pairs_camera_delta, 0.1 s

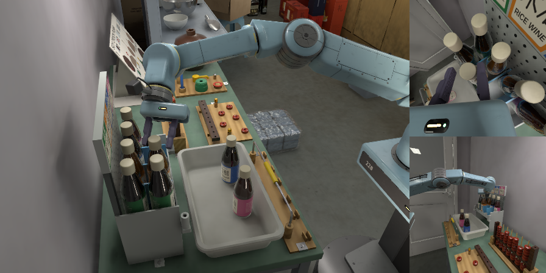R -123 9 715, -15 95 -26, -98 -11 17, 42. Base. Camera 726, -2 -79 -61

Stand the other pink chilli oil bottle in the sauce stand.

position x=+0 y=-8 z=+1 rotation rx=-0.1 ry=+0.0 rz=+0.0 | base forward=+0 left=+0 turn_left=+0.0
